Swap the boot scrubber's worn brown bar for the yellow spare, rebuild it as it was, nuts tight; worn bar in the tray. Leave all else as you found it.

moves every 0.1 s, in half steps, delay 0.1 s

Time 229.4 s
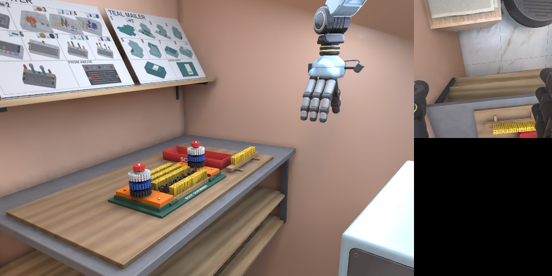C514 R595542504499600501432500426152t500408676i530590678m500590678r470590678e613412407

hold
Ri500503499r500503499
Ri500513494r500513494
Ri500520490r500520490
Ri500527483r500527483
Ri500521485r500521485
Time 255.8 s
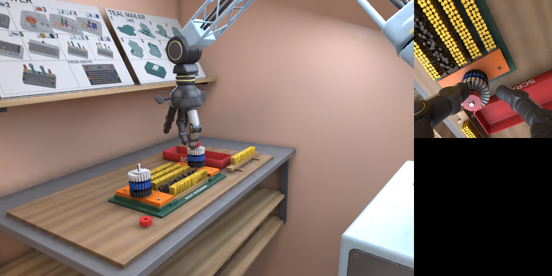C514 R483562495500600500457500590039t500467676i530624657m500529678r470624657e560434433

R537502539
R515502544t500504500
R497500547t500506499
R475500541t500507499
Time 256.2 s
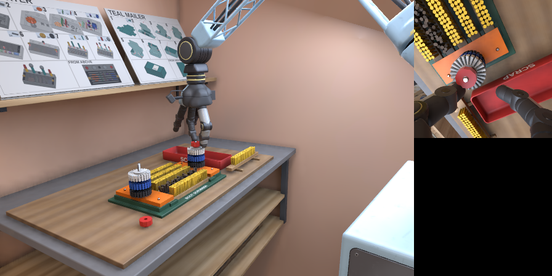C514 R490562503500600500457500590044t500462677i530625657m500529678r470624657e564434435

R457500527t500508499
R446500502t500508499e475522511
R451500478
R470500460
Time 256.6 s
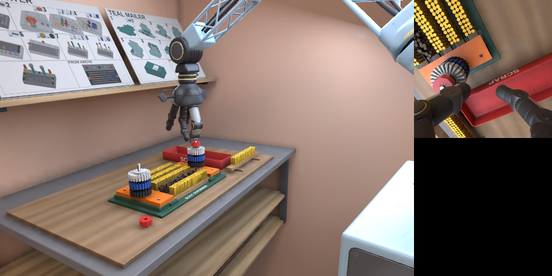C514 R481562507500600499456500590034t500472675i530625657m500529678r470624657e560439439

R490500454t500499500
R513498457t500497500
R531502466t500494501
R545500483t500492502
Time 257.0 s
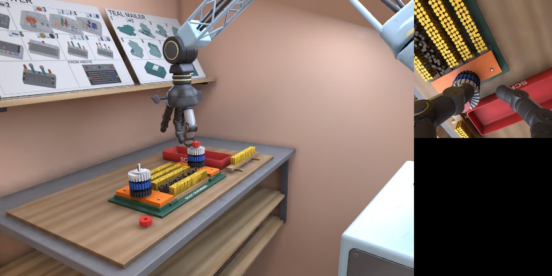C514 R480562498500600500456500590030t500475674i530625657m500529678r470624657e558436435

R554500502t500491502
R554500526t500494501
R539502540
R514502546
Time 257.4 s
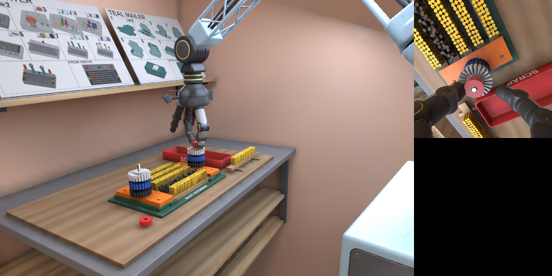C514 R489561500500600500457500590043t500462677i530625657m500529678r470624657e564433434

R495500546t500505499
R473500541t500506499
R457500527t500508499
R446500502t500507499
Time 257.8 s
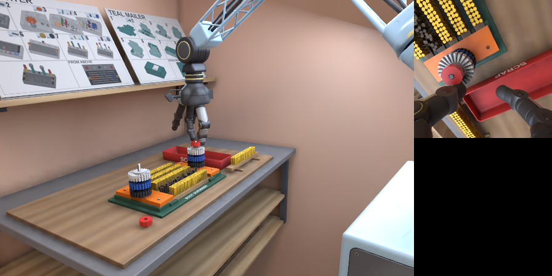C514 R487562507500600500456500590041t500465676i530625657m500529678r470624657e562437438

R449500477t500504499e476510500
R466500458
R492500455
R514498458t500498501
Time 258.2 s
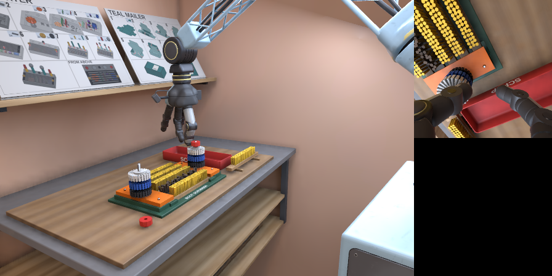C514 R478561502500600500456500590033t500473675i530625657m500529678r470624657e558439438

R532500468t500496502
R544500485t500493502
R554500502t500492502
R554500526t500494501
